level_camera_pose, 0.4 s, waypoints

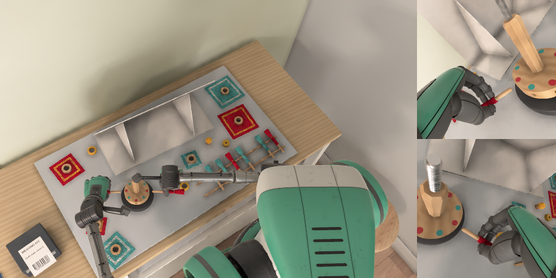R -33 1400 548, 2 96 -29, -2 29 96, 8, tips 15 34 124, 24 57 125, 6 57 125, -10 42 56, -22 41 51. L -242 1401 538, -1 98 21, 3 21 -98, 8, tips 15 -34 125, 24 -57 125, 6 -57 125, -10 -42 56, -22 -42 51. Base. Camera 2261, 7 88 47, 100 -8 0
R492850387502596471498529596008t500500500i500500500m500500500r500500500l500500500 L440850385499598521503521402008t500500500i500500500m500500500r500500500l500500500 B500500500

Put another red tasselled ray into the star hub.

R491850387503596471498529596000t502518494i498491497m500492496l501499501 L440850385499598521502521402000t502482494i498507497m500509496l501501501
